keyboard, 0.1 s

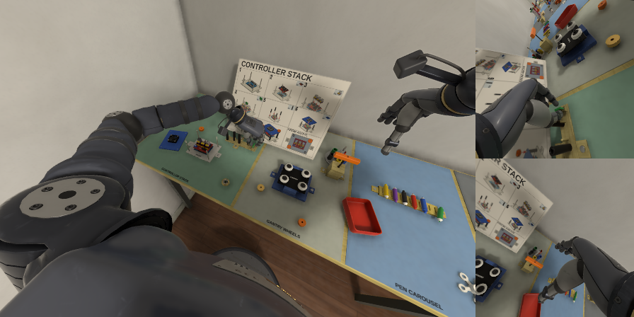R 356 269 277, 0 100 0, 45 0 89, 96, tips 15 -12 123, 21 106 124, 4 106 125, -13 107 122, -28 104 102. L 70 508 456, 9 99 12, -97 6 25, 3, tips 15 -34 125, 16 -60 125, 6 -43 75, -10 -40 66, -21 -39 60. Head 27 53. Camera 1362, 0 80 60, 100 0 0

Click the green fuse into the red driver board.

L> x3 thumb 0 -4 0 index 0 2 0
